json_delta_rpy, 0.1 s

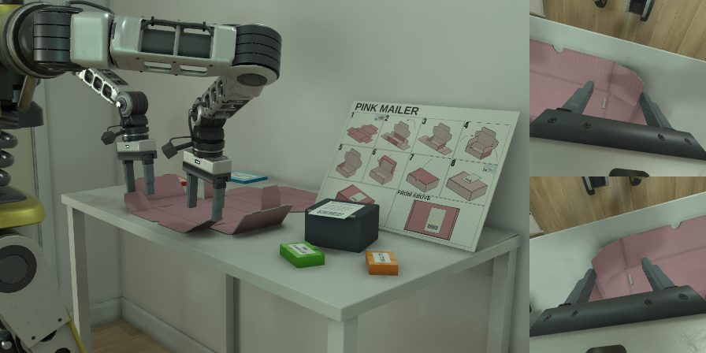R 367 -126 854, 0 13 -99, -3 99 13, 81. L 357 142 852, 0 -12 -99, -4 99 -12, 81. Base. Camera -326 -1181 1172, 62 76 -19, 78 -63 0

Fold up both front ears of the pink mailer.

{"right": {"position": {"x": 0.0, "y": 6.3, "z": 6.5}, "rotation": {"roll": 1.6, "pitch": 0.0, "yaw": -0.1}, "grip": 0.72}, "left": {"position": {"x": 0.2, "y": -6.3, "z": 6.6}, "rotation": {"roll": -1.5, "pitch": 0.1, "yaw": -0.2}, "grip": 0.72}}
